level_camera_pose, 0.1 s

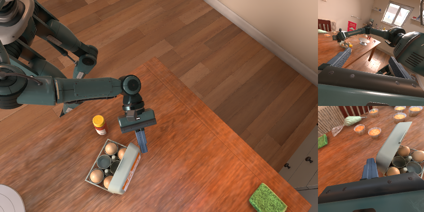R 7 660 172, 26 57 -78, -95 -1 -32, 0. L -123 405 801, -40 8 -91, -91 -11 39, 110. Camera 766, 8 89 44, 100 -9 0
R502665293526557422405499468000 L469601450460508409409489539110

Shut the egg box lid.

R495663295522565427404499470000
